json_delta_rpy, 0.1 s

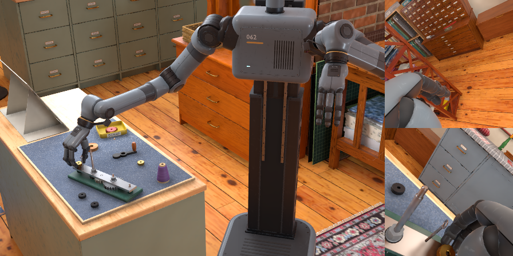R 411 -667 70, -1 1 -100, 86 -51 -1, 19, tips 17 30 123, 25 66 124, 6 66 124, -13 40 62. L 561 217 436, 0 1 -100, -100 1 0, 96, tips 17 13 122, 29 -106 123, 6 -107 125, -18 -107 121. Base. Camera 1977 251 1094, -85 -26 -45, -27 96 -3

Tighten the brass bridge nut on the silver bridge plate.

{"right": {"position": {"x": 0.3, "y": 0.2, "z": 0.5}, "rotation": {"roll": -0.2, "pitch": 0.2, "yaw": -11.8}, "grip": 0.04, "index": {"index_x": 0.1, "index_y": -1.1, "index_z": 0.0}}}
